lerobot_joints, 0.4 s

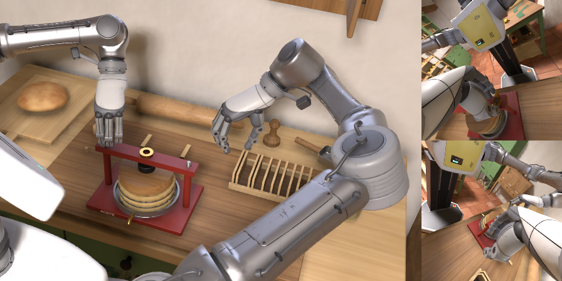R joints 103 63 -105 75 -27 82 83, 607 -199 227, 0 0 -100, -45 89 0, 33, tips 14 26 134, 25 75 136, 7 75 135, -11 75 131. L joints 94 49 -71 90 139 -97 -89, 564 107 185, 0 0 -100, 91 42 0, 27, tips 15 -28 134, 24 -74 136, 7 -70 135, -12 -67 131. Torso joints 654. Base. Camera -257 -379 929, 75 21 -62, 33 -94 7
{"right_j1.pos": 103.5, "right_j2.pos": 62.9, "right_j3.pos": -104.8, "right_j4.pos": 74.9, "right_j5.pos": -26.8, "right_j6.pos": 82.2, "right_j7.pos": 83.0, "right_grip.pos": 32, "right_thumb_x.pos": 14.5, "right_thumb_y.pos": 25.7, "right_thumb_z.pos": 134.2, "right_index_x.pos": 24.7, "right_index_y.pos": 74.6, "right_index_z.pos": 135.8, "right_middle_x.pos": 6.7, "right_middle_y.pos": 75.5, "right_middle_z.pos": 135.3, "right_ring_x.pos": -11.5, "right_ring_y.pos": 75.5, "right_ring_z.pos": 130.9, "left_j1.pos": 93.7, "left_j2.pos": 48.8, "left_j3.pos": -70.6, "left_j4.pos": 89.8, "left_j5.pos": 139.0, "left_j6.pos": -97.1, "left_j7.pos": -89.0, "left_grip.pos": 26, "left_thumb_x.pos": 14.9, "left_thumb_y.pos": -28.5, "left_thumb_z.pos": 134.3, "left_index_x.pos": 23.6, "left_index_y.pos": -74.4, "left_index_z.pos": 135.8, "left_middle_x.pos": 6.8, "left_middle_y.pos": -69.6, "left_middle_z.pos": 134.9, "left_ring_x.pos": -11.5, "left_ring_y.pos": -66.8, "left_ring_z.pos": 131.1, "t1.pos": 654.1, "forward.pos": 0.0, "left.pos": 0.0, "turn_left.pos": 0.0}

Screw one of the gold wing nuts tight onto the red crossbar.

{"right_j1.pos": 103.5, "right_j2.pos": 52.7, "right_j3.pos": -103.8, "right_j4.pos": 70.8, "right_j5.pos": -25.3, "right_j6.pos": 76.2, "right_j7.pos": 89.0, "right_grip.pos": 30, "right_thumb_x.pos": 14.8, "right_thumb_y.pos": 26.8, "right_thumb_z.pos": 133.5, "right_index_x.pos": 24.7, "right_index_y.pos": 74.2, "right_index_z.pos": 134.7, "right_middle_x.pos": 6.2, "right_middle_y.pos": 74.2, "right_middle_z.pos": 134.8, "right_ring_x.pos": -11.6, "right_ring_y.pos": 74.9, "right_ring_z.pos": 130.8, "left_j1.pos": 96.5, "left_j2.pos": 49.9, "left_j3.pos": -70.6, "left_j4.pos": 84.6, "left_j5.pos": 140.7, "left_j6.pos": -98.6, "left_j7.pos": -86.6, "left_grip.pos": 42, "left_thumb_x.pos": 14.0, "left_thumb_y.pos": -21.7, "left_thumb_z.pos": 133.7, "left_index_x.pos": 24.7, "left_index_y.pos": -79.6, "left_index_z.pos": 135.5, "left_middle_x.pos": 6.8, "left_middle_y.pos": -78.6, "left_middle_z.pos": 134.9, "left_ring_x.pos": -11.6, "left_ring_y.pos": -79.0, "left_ring_z.pos": 131.1, "t1.pos": 653.8, "forward.pos": 0.1, "left.pos": 0.0, "turn_left.pos": 0.0}
